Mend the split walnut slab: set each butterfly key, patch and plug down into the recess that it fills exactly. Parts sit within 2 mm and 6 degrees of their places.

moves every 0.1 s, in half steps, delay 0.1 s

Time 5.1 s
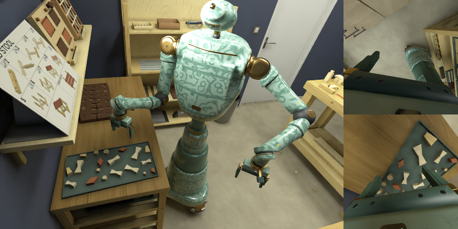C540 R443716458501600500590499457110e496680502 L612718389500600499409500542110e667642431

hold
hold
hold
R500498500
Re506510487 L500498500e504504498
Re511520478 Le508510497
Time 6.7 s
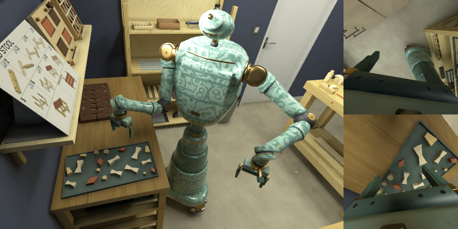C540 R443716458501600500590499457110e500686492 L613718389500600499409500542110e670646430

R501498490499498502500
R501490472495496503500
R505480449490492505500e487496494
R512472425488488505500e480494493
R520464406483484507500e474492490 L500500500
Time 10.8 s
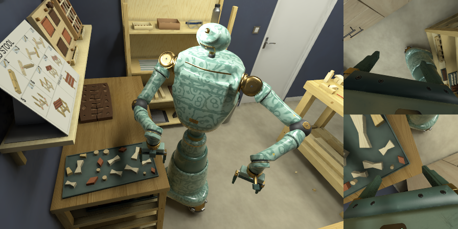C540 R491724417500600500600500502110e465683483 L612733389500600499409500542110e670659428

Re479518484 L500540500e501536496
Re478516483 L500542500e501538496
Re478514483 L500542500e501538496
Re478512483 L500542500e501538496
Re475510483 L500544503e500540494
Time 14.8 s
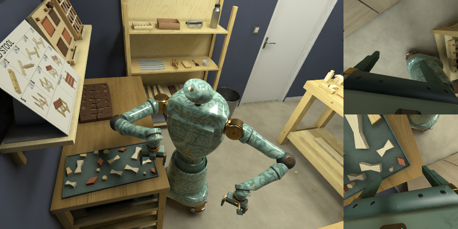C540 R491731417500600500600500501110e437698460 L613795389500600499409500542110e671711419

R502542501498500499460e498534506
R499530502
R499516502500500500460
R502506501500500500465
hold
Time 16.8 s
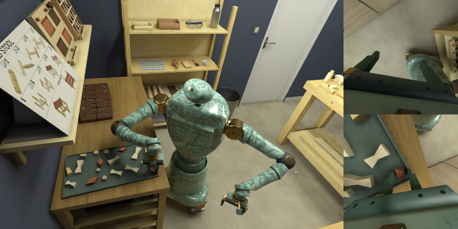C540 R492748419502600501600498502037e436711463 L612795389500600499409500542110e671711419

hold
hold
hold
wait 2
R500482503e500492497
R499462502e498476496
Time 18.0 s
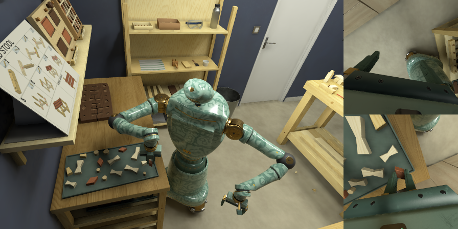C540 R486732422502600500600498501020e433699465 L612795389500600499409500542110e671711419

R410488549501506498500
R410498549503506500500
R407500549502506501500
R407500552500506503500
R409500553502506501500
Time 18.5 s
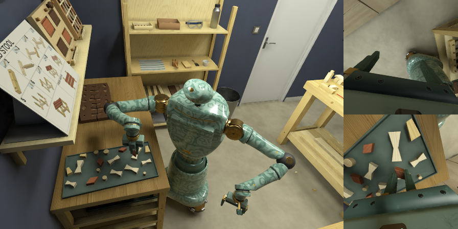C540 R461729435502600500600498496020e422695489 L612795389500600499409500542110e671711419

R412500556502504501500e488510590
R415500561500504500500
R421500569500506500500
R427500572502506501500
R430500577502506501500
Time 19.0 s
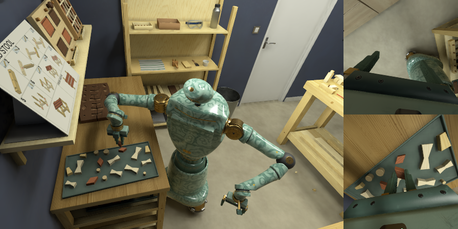C540 R438729452502600500600498491020e419696516 L612795389500600499409500542110e671711419

R435500581502506501500
R441500586500506500500
R445500590
R451500593500504503500
R456500594502506501500
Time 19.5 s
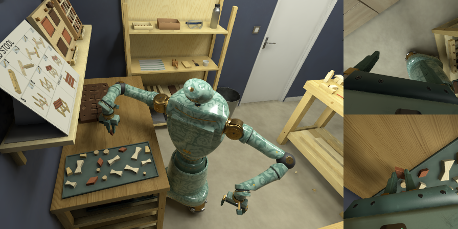C540 R421729475502600500599498487020e425692542 L612795389500600499409500542110e671711419

R456500594500506500500
R456500594500506500500
R458500594502506501500
R456500597502506501500e546502551
R454500595500506500500e541510544
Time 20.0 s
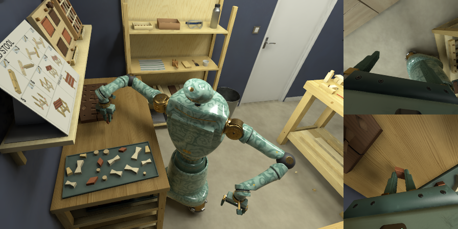C540 R409729500501600500598499481020e439687563 L612795389500600499409500542110e671711419

R457500592e536508534
R459500586502504501500e529504525
R464500578502506501500e523508520
R472498563502506501500e515506513
R479500545502506501500e509504508
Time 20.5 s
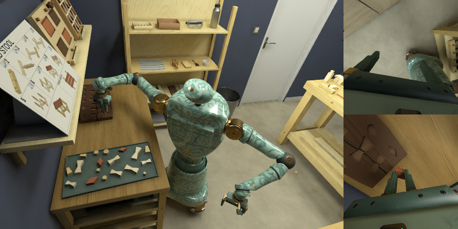C540 R398729524501600499597498476020e448689572 L612795389500600499409500542110e671711419

R488500526502506501500e503502503
R494498513500504500500
R498498506500502500500
hold
hold
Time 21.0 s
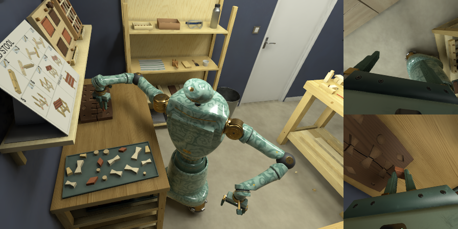C540 R395729529501600500596499473020e450690573 L612795389500600499409500542110e671711419

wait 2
R503512505500502500500
R506526511500504500500
R507530514500506500500
R507528514500506500500
R510522519500504500500
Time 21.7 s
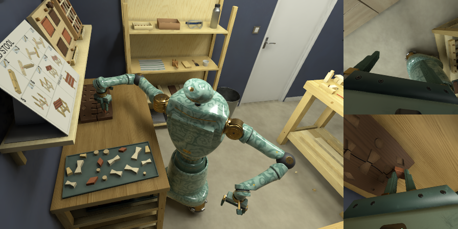C540 R396734531501600500595499469020e452692575 L612795389500600499409500542110e671711419

R512514523500504500500
R508510518500506500500e513512509
R503508508
R502504501500502500500
R502500501
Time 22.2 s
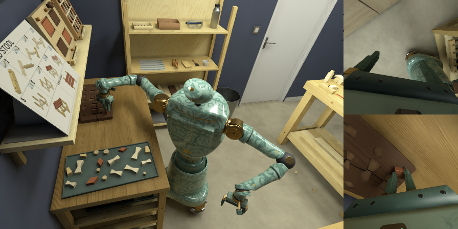C540 R398738535501600500594499466020e455695577 L612795389500600499409500542110e671711419

hold
hold
hold
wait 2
R502508501
R503516500
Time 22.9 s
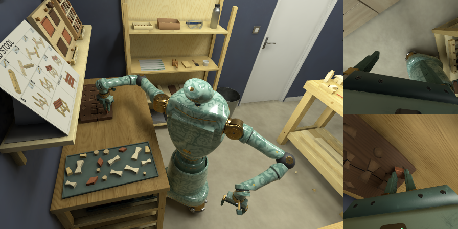C540 R398738535501600500594499465020e456694578 L612795389500600499409500542110e671711419

R501514498
R500512500
R500510500
R499510502
R499512502
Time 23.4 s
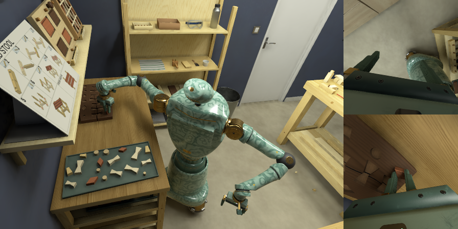C540 R399741535501600500594499465020e456696578 L612795389500600499409500542110e671711419

R499518502500500500500
R499524502
R499530502
hold
hold
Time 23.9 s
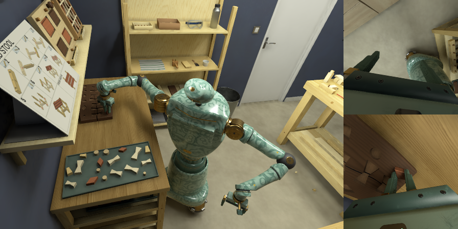C540 R399742535499600499594500466021e456697578 L613795389500600499409500542110e671711419

hold
R499516502e498512499
R500508500
R500506500
hold
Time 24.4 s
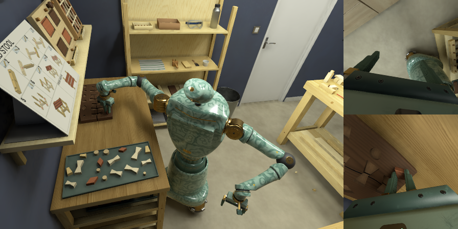C540 R399742535500600500594500465020e456697578 L612795389500600499409500542110e671711419

hold
R497504500500500500500
R496504499
R497504497499500502500
R500504497
R501504498
hold
R503504500
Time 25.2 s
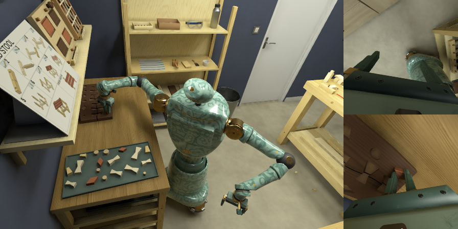C540 R399742535499600499594500465020e457697578 L612795389500600499409500542110e671711419

R502504501
R500504503
hold
R499500502
R497498500
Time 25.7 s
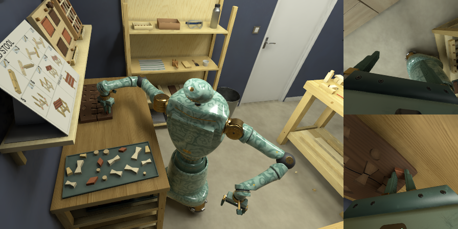C540 R398743535500600499594500465020e457698578 L612795389500600499409500542110e671711419

R496498499
R497500497
hold
R500500497
R500504497
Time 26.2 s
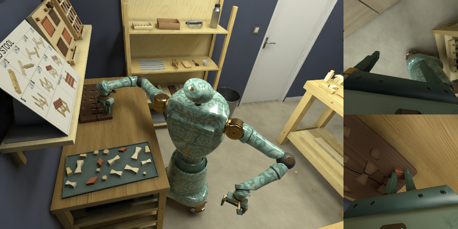C540 R398743535500600499594500465020e456697578 L612795389500600499409500542110e671711419

R500508500
hold
hold
hold
R500506500
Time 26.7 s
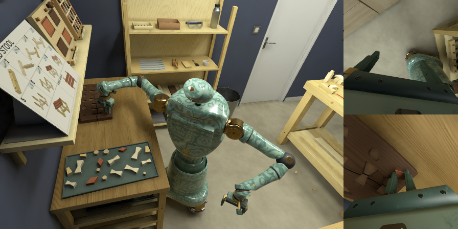C540 R398744535500600499594500465020e457698578 L612795389500600499409500542110e671711419

R500512500
R500514500
R500518500
R500520500
hold
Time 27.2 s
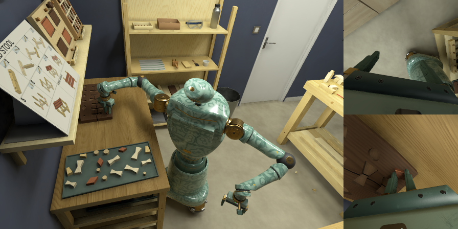C540 R398744535499600499594501465020e457698578 L613795389500600499409500542110e671711419

R500516500
R500512500e503514500
Re503514500
hold
hold
hold
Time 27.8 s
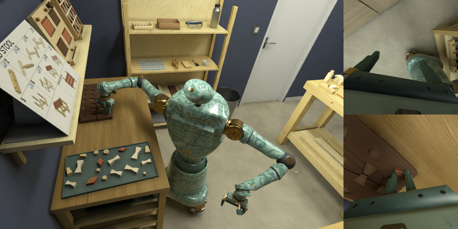C540 R398744535499600499594501465020e457699578 L613795389500600499409500542110e671711419

R500506500
R500502500501500498510
R500500500501500498508
hold
hold
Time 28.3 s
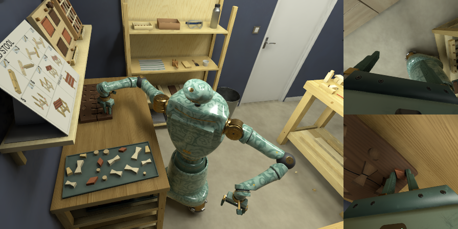C540 R398744535500600500594500465028e457698578 L612795389500600499409500542110e671711419

R502500501
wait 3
R500484500
R500472500
R500478500
R500490503
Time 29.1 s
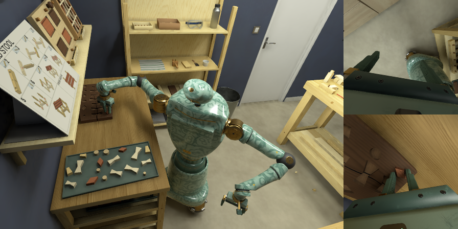C540 R398741535500600500594500465028e456696578 L612795389500600499409500542110e671711419

hold
R500500500
R500500500498500499472
hold
R500500500500500500500
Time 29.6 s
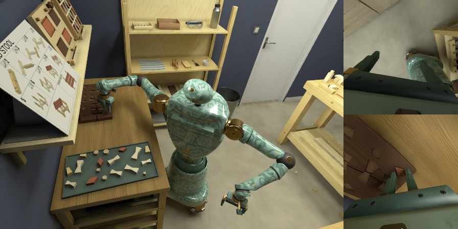C540 R398740535500600500594500465010e456696578 L612795389500600499409500542110e671711419

hold
hold
R502504501
R502508501
R500514500
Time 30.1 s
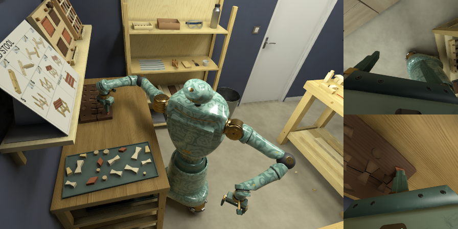C540 R398741535500600500594500465000e456696578 L612795389500600499409500542110e671711419

R500518500
R500520500e500516500
R500526500e500518500
R500528500
R500526500
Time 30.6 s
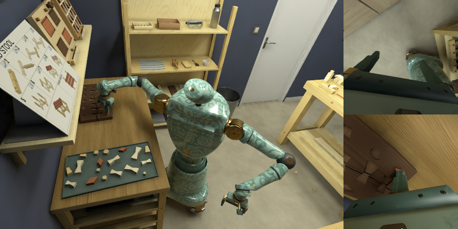C540 R399742535499600500594501465000e456697578 L613795389500600499409500542110e671711419

R500516500
R500506500
R500504500
hold
hold
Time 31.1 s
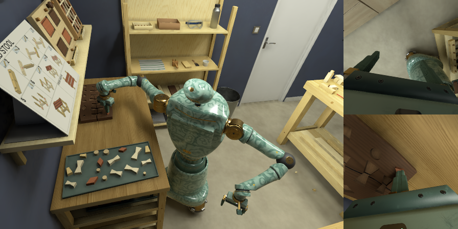C540 R399742535500600500594500465000e456696578 L612795389500600499409500542110e671711419

R501488498
R502472491
R510470467500498500500e488484492
R521478439500496500540e478486486
R528488416500496500540e469484478
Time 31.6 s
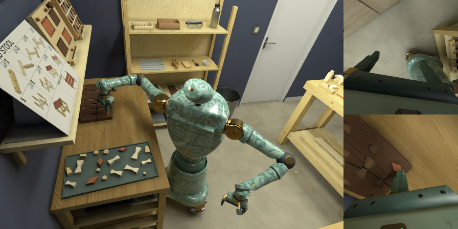C540 R400737530500600500594500466000e455694577 L612795389500600499409500542110e671711419

R533496404500496500540e461484472
R535498395500496500538e453488462
R535498393498496499500e447490454
R537500394498496499500e444496446
R537498394e442500439
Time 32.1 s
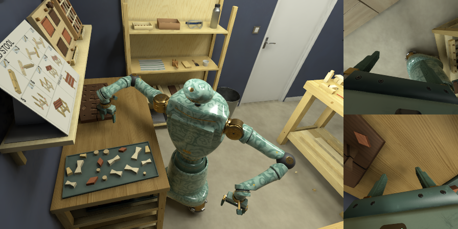C540 R409736503500600500595500470077e444690568 L612795389500600499409501542110e671711419

R535498395498496499500
R534500397498496499500
R535500395500496500500
R535498395499496502500
R535498395497496500500
